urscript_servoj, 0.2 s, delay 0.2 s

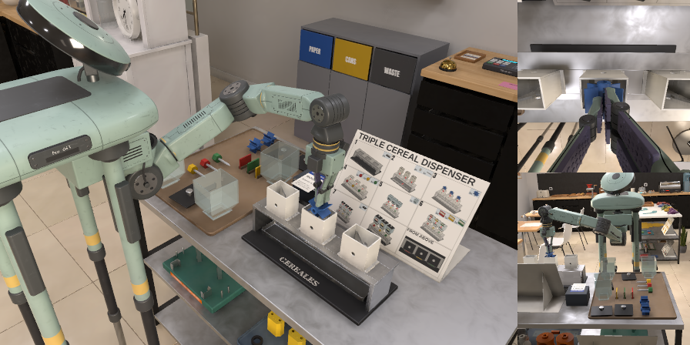R joints 10 115 78 86 65 103 -100, 499 -438 237, -1 0 -100, -3 -100 0, 2. Torso joints 610. Base. Camera -250 -961 892, 59 59 -54, 71 -71 0
servoj([0.1733, 2.0082, 1.3551, 1.4986, 1.1336, 1.7913, -1.7407])
rq_move(252)
set_torso([0.610])
set_base([0.000, 0.000, 0.0000])

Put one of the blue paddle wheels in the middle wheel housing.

servoj([0.1700, 2.0011, 1.3604, 1.5094, 1.1387, 1.7820, -1.7435])
rq_move(255)
